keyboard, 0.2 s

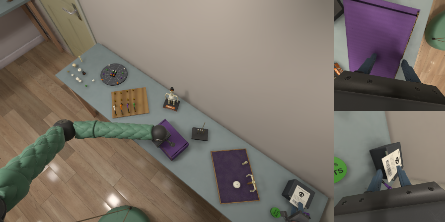R 714 1179 0, 54 50 68, 31 -87 39, 40. L -29 1181 374, 8 99 8, -75 11 -66, 70. Base. Camera 1266, 0 89 45, 100 0 0

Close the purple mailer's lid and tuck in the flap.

R> d6 w7 L> r8 w1 x1
